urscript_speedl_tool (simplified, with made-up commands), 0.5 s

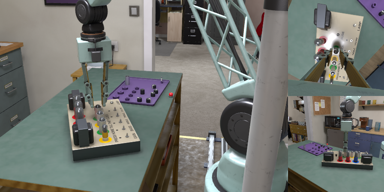R -184 468 1151, 0 100 0, 97 0 26, 32. Base. Camera 595, 0 37 93, 100 1 0

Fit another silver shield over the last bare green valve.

speedl(in_tool([0.001, 0.000, 0.002, 0.00, 0.00, 0.00]), a=5)
rq_move(224)
set_base([0.000, 0.000, 0.000])
